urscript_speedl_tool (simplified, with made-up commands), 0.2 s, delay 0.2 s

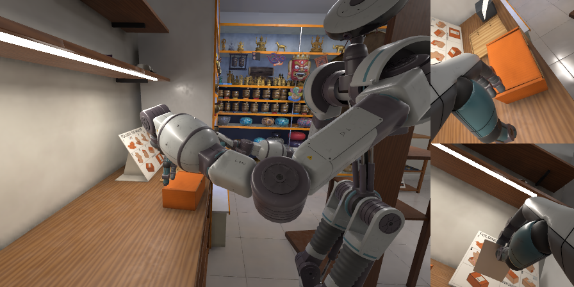R -54 281 1166, -89 44 -13, -44 -90 1, 0, tips 21 53 151, 29 68 153, 6 68 154. L -175 312 755, 0 99 -17, 4 -17 -98, 69, tips 21 -13 153, 30 -102 155, 6 -103 155. Base. Camera 1316, 1 22 98, 100 -3 0

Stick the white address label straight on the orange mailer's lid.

right: speedl(in_tool([0.192, 0.010, 0.052, 0.00, 0.02, 0.05]), a=5)
right: rq_move(254)
right: set_thumb([0.000, 0.000, 0.000])
right: set_index([0.000, 0.000, 0.000])
right: set_middle([0.000, 0.000, 0.000])
left: speedl(in_tool([0.000, 0.000, 0.000, 0.00, 0.00, 0.00]), a=5)
left: rq_move(107)
left: set_thumb([0.000, 0.000, 0.000])
left: set_index([0.000, 0.000, 0.000])
left: set_middle([0.000, 0.000, 0.000])
set_base([0.000, 0.000, 0.00])
